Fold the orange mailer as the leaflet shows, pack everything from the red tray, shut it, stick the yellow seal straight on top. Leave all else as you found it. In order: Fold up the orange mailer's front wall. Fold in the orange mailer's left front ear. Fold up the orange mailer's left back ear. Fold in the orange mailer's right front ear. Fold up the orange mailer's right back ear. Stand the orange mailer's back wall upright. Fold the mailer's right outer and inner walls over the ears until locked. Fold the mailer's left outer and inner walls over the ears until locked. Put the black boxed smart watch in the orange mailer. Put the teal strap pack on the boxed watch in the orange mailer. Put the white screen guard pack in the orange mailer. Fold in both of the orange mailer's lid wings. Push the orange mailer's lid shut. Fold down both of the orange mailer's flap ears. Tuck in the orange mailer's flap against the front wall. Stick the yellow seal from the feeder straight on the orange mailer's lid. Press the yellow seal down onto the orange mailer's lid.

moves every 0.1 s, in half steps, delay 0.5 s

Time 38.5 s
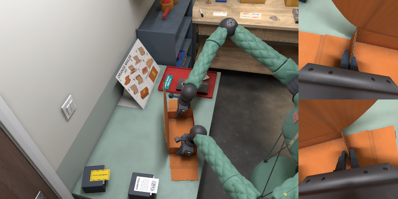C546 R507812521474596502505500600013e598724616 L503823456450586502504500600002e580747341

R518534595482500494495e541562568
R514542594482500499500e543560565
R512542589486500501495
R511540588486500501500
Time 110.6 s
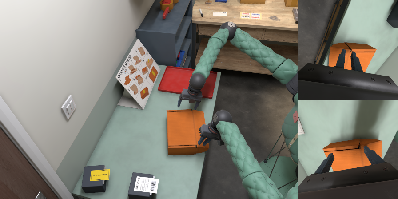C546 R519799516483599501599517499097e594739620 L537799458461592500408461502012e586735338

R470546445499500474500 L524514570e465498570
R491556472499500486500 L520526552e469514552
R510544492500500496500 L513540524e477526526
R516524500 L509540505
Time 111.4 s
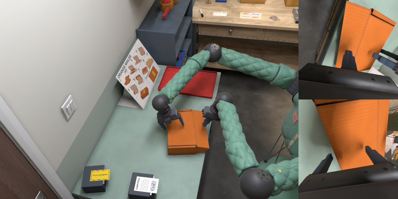C546 R501806489531595499595469499102e570748583 L544802488458591501409458502000e573730364

R503498499 L479530499
L475528499
L469526500
L467522501
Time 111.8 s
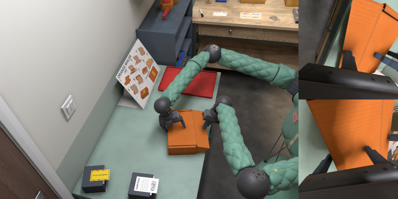C546 R504810489531595500595469499102e570749585 L544810488458591501409458501000e571734365

L467518501
L472514500e492516505
L477510500
L481508500
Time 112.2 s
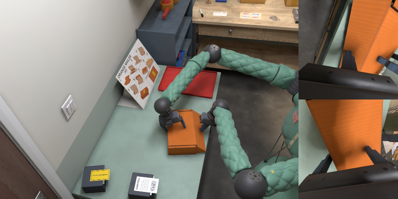C546 R503810489530595500595470499103e570749585 L539817488458591501409458502000e569739366

hold
L491504499
hold
hold
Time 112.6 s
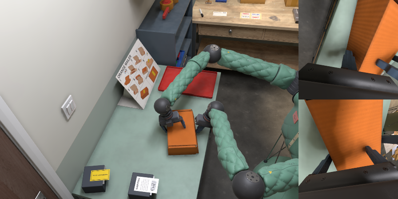C546 R503810489530595500595470498103e570749585 L534819488458591501409458502000e568740366

R504494500 L498496499
R500474500 L515464495
R495450501501500498497 L530424488
R495432504500500500500 L527392481e528454477
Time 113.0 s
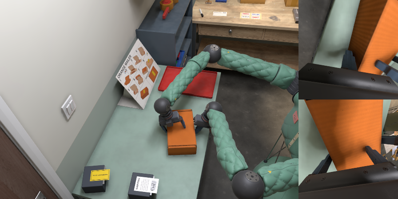C546 R503810489530595500595470499104e570749585 L532820488458591501409458502000e568741366

R499434509501500503480 L506392474501500503510e530458473
R504452528500500507500 L462420461500500504506e523482469
R505470547500500512479 L426452449499498506507e515504463
R506482557500500516500 L407480442499498509500e510520464
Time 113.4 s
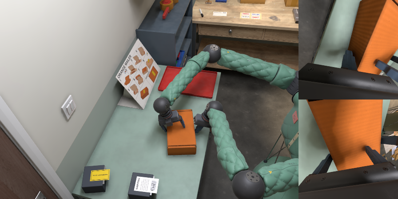C546 R502808489531595500595469499102e570749585 L534815488458591501409458502000e569740366

R508486561500500516479 L402490442499498509506e508524467
R511486560500500516500 L405492441499498509500e505528473
R513484561501500517479 L402490442500498512504e503528476
R513484561501500517500 L400490441500498512500e501528479
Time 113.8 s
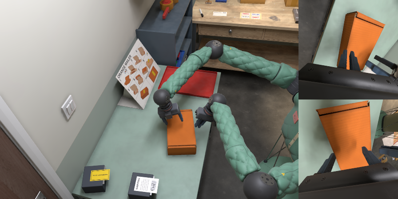C546 R502795495526597500597474498062e573742589 L528796480455590501410455501002e576731357

R511486560500500516479 L400492441500500512500e499524486
R510486562500500516500e533500550 L400494441499500509500
R510486557500500516500e532498544 L400492438499498509504
R507492535501500510500 L404492443501498510500
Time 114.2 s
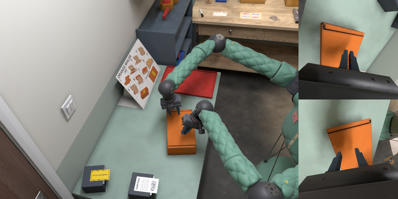C546 R504793507514599500599486499021e581740602 L507795467450586500414450500009e579734349

L400492441500498512500
R501496498500500500500 L401492439500498512500
L403492440500498512504
L403490440500500512500
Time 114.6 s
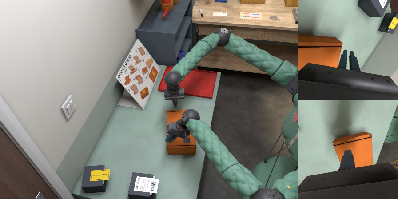C546 R506791519502600500600498498000e590738614 L486794455445583499417445500013e580738346

L404490443499500509500e481520521
L402490442499498509500
L403488444500498512504
R503498499 L404492443500498512500
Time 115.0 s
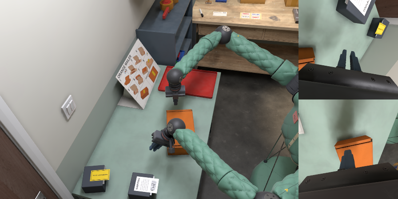C546 R506791521500600500600500498000e591738616 L467793443439580499420439499017e579741345

L401496443500498512500
L412514459
L423528473500500507500
L451526489500500504500
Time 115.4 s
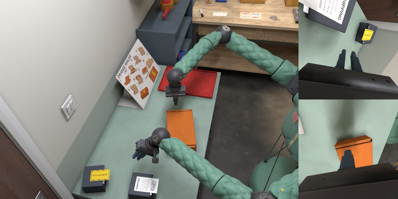C546 R506790521500600500600500498000e591738616 L444791430434575498425434498021e576745347

L479510497
L496498502
hold
hold
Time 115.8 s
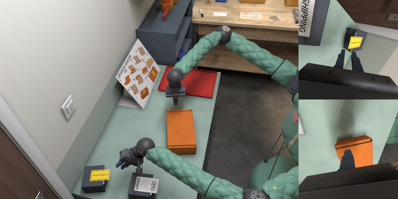C546 R506790521500600500600500498000e591738616 L426794421431572498428431497021e572750352

L502498501
hold
hold
hold
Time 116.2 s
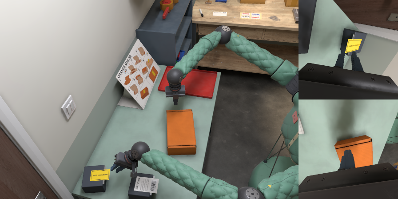C546 R506790521500600500600500498000e591738616 L421796419430571498429429497021e570753355

L503496502
hold
hold
hold
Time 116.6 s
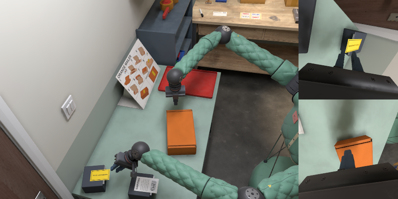C546 R506791521500600500600500498000e591738616 L421797420429571498429429497021e569753356

L491514499
L478530498e477528538
L469540498500498500500
L469534498
L469520498
L472500497
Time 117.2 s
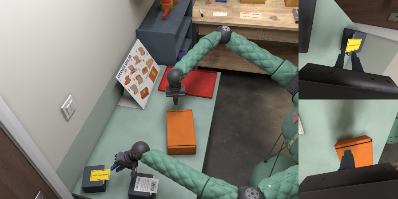C546 R506790521500600500600500498000e591738616 L421797420429571498429429497021e569754356

L478492501
L485492498499500502493
L493492500
L497492501
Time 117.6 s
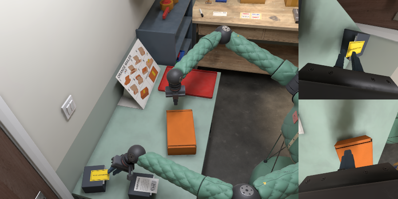C546 R506791521500600500600500498000e591738616 L414805419430571497429430497021e565758363

L500492500500500500496
L503494499
hold
L504496498500500500496
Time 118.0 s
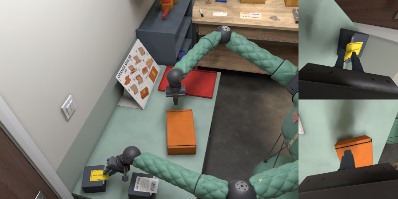C546 R506790521500600500600500498000e591738616 L409805419429571497429429497021e564759366

hold
L503496499500500500497
hold
hold
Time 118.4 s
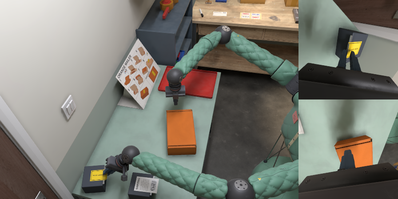C546 R506790521500600500600500498000e591738616 L408804419429571497429429497012e563759367

L491496499
L487488499
L482480499
L485474498
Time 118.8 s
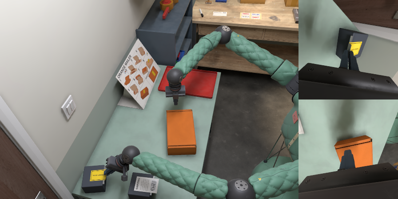C546 R506790521500600500600500498000e591738616 L409804419430571497429430497002e563759367

L488460500
L488458500
L487460499
L483462497
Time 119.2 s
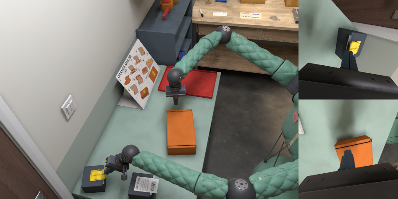C546 R506790521500600500600500498000e591738616 L408802419430571497429430497000e563759368

L485458498
L490452501
L516440512501500503500
L544436524500500504500
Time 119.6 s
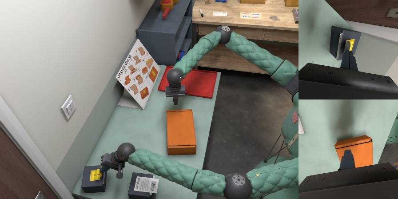C546 R506790521500600500600500498000e591738616 L403795419430571497429429497000e561757374

L566454537500500507500
L579482552500502507500
L582496558500502507500
L583498561500502507500e517484471
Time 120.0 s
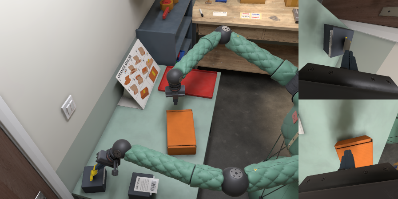C546 R506791521500600500600500498000e591738616 L400788419430571497429430497000e560755379

L584498562500502507500
L585496560500502507500
L585498560500502507500
L585498560500502507500
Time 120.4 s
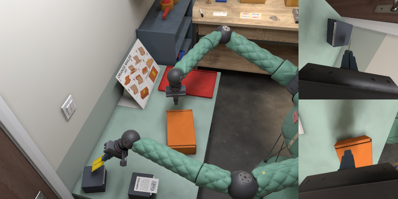C546 R506790521500600500600500498000e591738616 L412779426426568497432426497000e565748368

L582498558500502507500
L584498562500502507500
L585496560500500507500e500488507
L584496559499500506500
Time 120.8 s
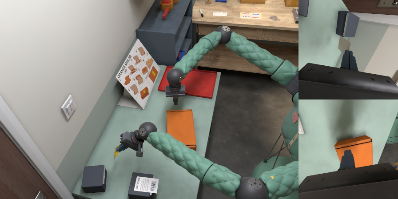C546 R506790521500600500600500498000e591738616 L429779439423563498437423498000e571742359

L584496559499502506500
L585498560500502507500
L582496558500502507500
L584496559500502507500e491494523
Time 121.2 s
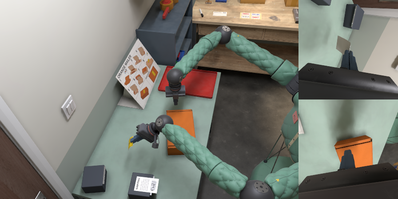C546 R506791521500600500600500498000e591738616 L447779452419558499442419499000e574740355

L584496559500502507500e489492526
R502494497 L582496558500502507500e487494530
R495482485 L584498559500502507500e484498535
R488468470 L582498558500500507500e485496537
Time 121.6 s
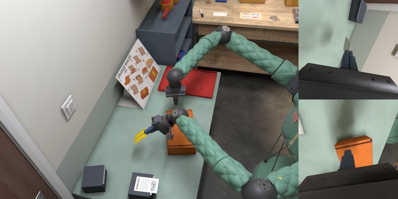C546 R506790521500600500600500498000e591738616 L464779464416554500446416500000e575736356

R484460460 L585496557500500507500e483492544
R485462463 L581498555500502507500e483494544
R485462463 L573514546499502506500
R487466467 L558532535500500504500
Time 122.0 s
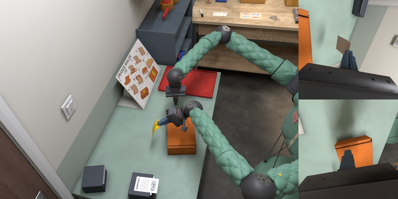C546 R506790521500600500600500498000e591738615 L482779477413549501451413500000e574733359

R491478476500502500500 L534528518501500503500
R496488488 L516516507
L505502499
R504494498
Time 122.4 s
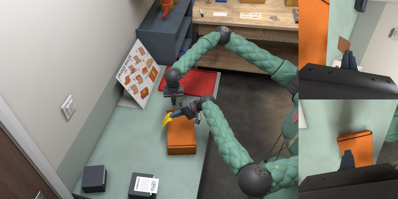C546 R502783514500600500600500498000e586734607 L501779490410544502456410501000e571730369

L503496499
hold
hold
hold
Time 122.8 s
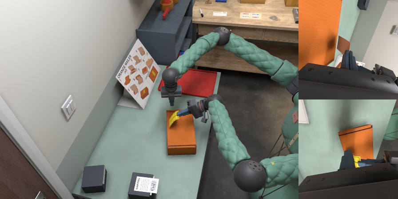C546 R500779510501600500600499497000e585732604 L507784494409542502458409501000e570731371

L502498497
hold
L502496497
L502496497
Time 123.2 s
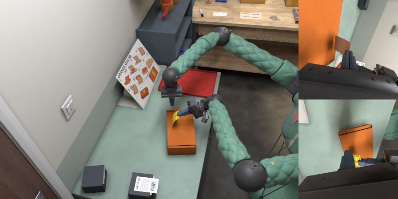C546 R500779510500600500600500497000e585732604 L507784494409542502458409501000e570731371

hold
hold
L514506497
L525514494
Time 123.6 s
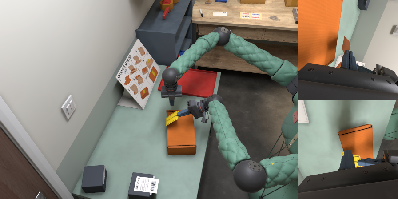C546 R500779510501600500600499497000e585732604 L507784494409542502458409501000e570731371

L523516493
R503500495 L515514495
R510518480 L520518498
R518536466 L529522499e493512508
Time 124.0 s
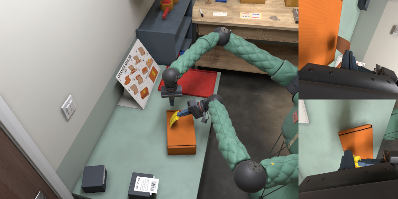C546 R500779510500600500600499497000e585732604 L507784494409542502458409501000e570732371

R521546457 L532526498
R521548457 L529528499
R520550458 L526532499
R518552462 L520534498
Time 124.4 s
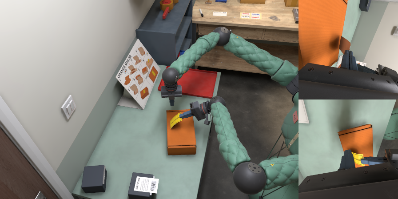C546 R500779510500600500600500497000e585732604 L510788493409542502458409501000e569733370

R519556465e478526478 L515532498
R516554470e480524479 L510528499
R511542481 L507518500
R508530491 L504510500
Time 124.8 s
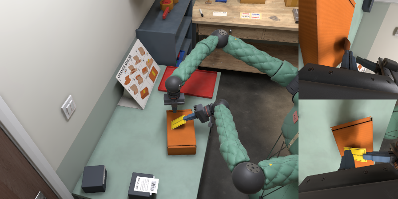C546 R504789502501600500600499498000e582736601 L516794493409542502458409501000e568735371

R505520499
R504512500 L503498499500500500511
R503504499 L503494499
hold
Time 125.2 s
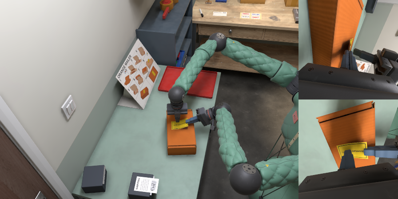C546 R507801495501600500600499497000e579739598 L519801493409542502458409501000e567739372

L505492499
L513490498
L533480499
R501498498499500502525 L552472498500500500509e505484503
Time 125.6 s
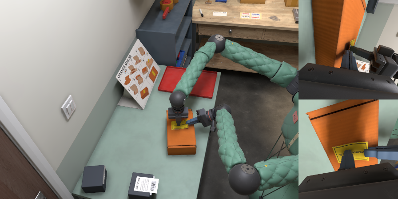C546 R508806494501600500600500498000e578742598 L520803493409542502458409501000e566740372

R503498499 L562462497
R505498499500500500540 L558460497
R505498499500500500540 L536472498
R505498499500500500530 L514488499
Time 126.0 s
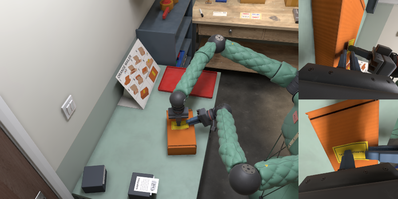C546 R508806494501600500600499497000e578742598 L521802493409542502458409501011e566739372

hold
R503498499500500500522
hold
R505498499
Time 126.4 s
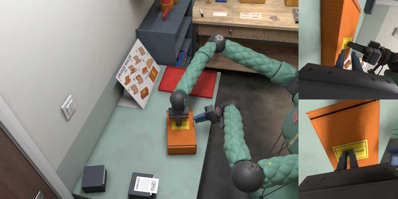C546 R508806494500600500600500497020e578742599 L532795492409542502458409501020e568734372

hold
R503498499502498501512
hold
hold
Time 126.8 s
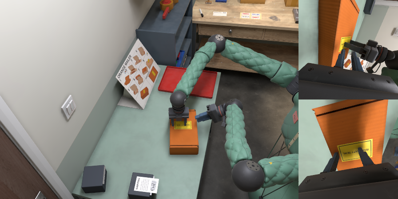C546 R509806494500600500600500497070e578742599 L533794492409542502458409501020e569733373

hold
hold
hold
R503460502499500502504 L508490467500500488518
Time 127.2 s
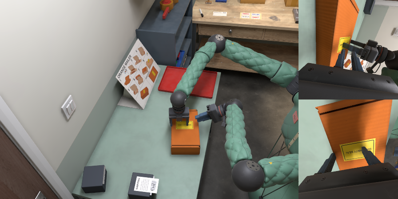C546 R509806494500600500600500498084e578742599 L533794492409542502458409501020e569733373

R508422510499500502522 L512480433500500477536e535498414
R522408522 L516474414500500472500e547496398
R533420538502500501521 L518476415500500472533
R547446554501500503500 L517478421499500471500
R559464561500502507500e546490563 L514476422499500471518
R567480563499500509500e551496567 L515476420499500471500
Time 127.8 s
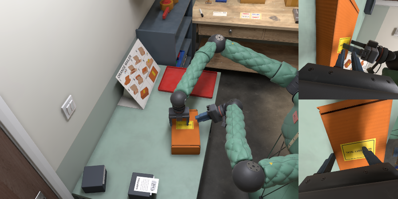C546 R509801494500600500600500498084e580739600 L534793488412547502453412501030e572732364

R570484563500500507500e552502568 L518476420499500471518
R573488562500500507500e553508567 L518476420499500471500
R571486561501500510500e556510566 L516478426500498472500
R567488559500500507500e555512561 L510484452500498484500
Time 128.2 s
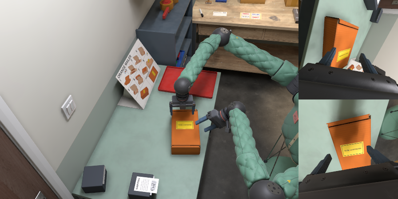C546 R515788501498600500600502498110e586734607 L537789473422562502438422501074e580731349

R562490553500500507500e551510551
R540492535 L500498500498500499500
R519496518
R507498504
